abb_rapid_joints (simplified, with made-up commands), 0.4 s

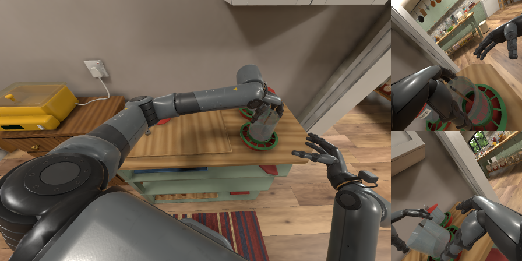R joints -12 13 4 130 45 -45 54, 548 -220 897, 46 85 -26, 88 -48 0, 96, tips 17 -13 122, 29 106 123, 6 107 125, -18 107 121. L joints 62 36 -54 99 58 -58 20, 620 -67 920, 9 -11 -99, -62 77 -14, 96, tips 17 12 122, 29 -104 124, 6 -104 125, -17 -99 121. Torso joints 556. Base. Head 25 49. Camera 121 32 1312, 59 27 -76, 42 -91 0
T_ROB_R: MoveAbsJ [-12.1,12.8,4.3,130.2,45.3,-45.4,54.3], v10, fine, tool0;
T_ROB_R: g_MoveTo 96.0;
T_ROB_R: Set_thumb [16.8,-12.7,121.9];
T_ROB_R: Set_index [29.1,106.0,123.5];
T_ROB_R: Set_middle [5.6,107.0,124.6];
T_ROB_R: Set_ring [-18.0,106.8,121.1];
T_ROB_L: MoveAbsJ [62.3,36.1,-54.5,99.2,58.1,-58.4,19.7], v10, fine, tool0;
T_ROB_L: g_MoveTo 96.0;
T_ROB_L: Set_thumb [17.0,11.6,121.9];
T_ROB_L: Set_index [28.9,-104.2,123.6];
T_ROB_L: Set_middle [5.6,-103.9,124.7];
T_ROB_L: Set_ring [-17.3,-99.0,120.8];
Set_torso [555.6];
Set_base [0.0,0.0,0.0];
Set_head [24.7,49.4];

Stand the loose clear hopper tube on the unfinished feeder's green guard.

T_ROB_R: MoveAbsJ [-12.1,12.7,4.2,130.3,45.2,-45.4,54.3], v10, fine, tool0;
T_ROB_L: MoveAbsJ [67.2,31.9,-56.5,92.0,62.0,-63.4,17.8], v80, fine, tool0;
T_ROB_L: g_MoveTo 83.6;
T_ROB_L: Set_thumb [17.0,-4.7,125.0];
T_ROB_L: Set_index [28.5,-94.3,126.1];
T_ROB_L: Set_middle [5.6,-93.4,125.5];
T_ROB_L: Set_ring [-17.4,-99.1,120.8];
